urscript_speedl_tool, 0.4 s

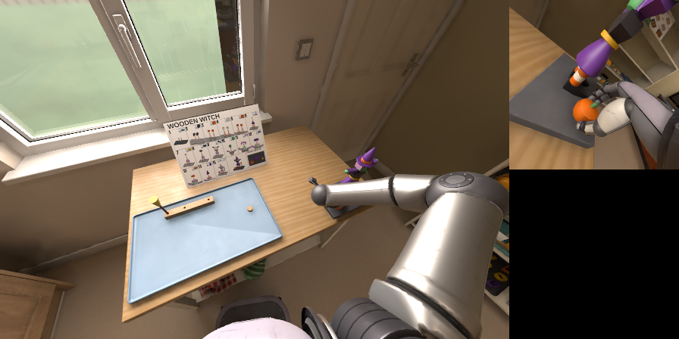R 342 612 354, 19 97 17, 97 -22 14, 38, tips 12 12 104, 20 63 105, 5 62 105, -8 36 47. Base. Head -7 49. Camera 659, 0 75 66, 100 0 0

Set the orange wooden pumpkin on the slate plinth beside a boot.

speedl(in_tool([-0.003, 0.001, -0.006, 0.00, 0.00, 0.00]), a=5)
rq_move(116)
set_thumb([-0.002, -0.039, 0.004])
set_index([0.003, 0.024, 0.001])
set_middle([0.000, 0.022, 0.002])
set_ring([0.000, 0.000, 0.000])
set_base([0.000, 0.000, 0.000])
set_head([0.00, 0.00])
